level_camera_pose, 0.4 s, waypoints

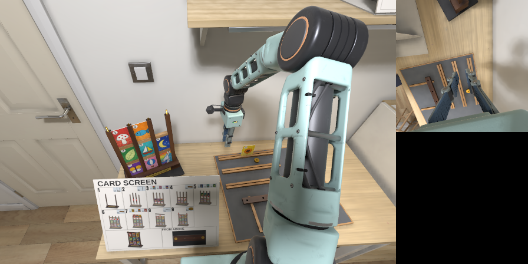R 126 632 558, 0 100 -1, -19 1 98, 22. Base. Camera 831, 0 72 69, 100 0 0
R531658390500600499481501598022 B500500500

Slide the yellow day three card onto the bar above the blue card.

R564673403500600500486500599022
